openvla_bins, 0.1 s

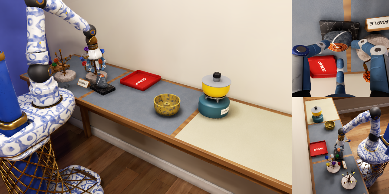R -294 -162 1596, 8 83 55, -30 -50 81, 53, tips 0 -35 147, 29 18 146, -30 17 147. Base. Camera 1631, -3 -87 -50

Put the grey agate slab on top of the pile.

116 124 127 137 116 113 94 128 128 128 128 128 128 128 128 128 128 128 128
